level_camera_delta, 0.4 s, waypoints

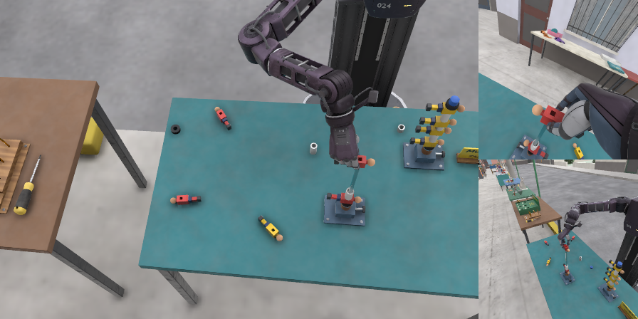R 196 1059 524, 33 94 -4, -12 0 -99, 8, tips 13 24 104, 13 52 106, 6 37 53, -9 36 47, -18 35 43. Base. Camera 1394, -7 89 45, 100 8 0

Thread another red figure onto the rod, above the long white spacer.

R500533500500500500492t502515496i502487496m500500500r500500500l500500500
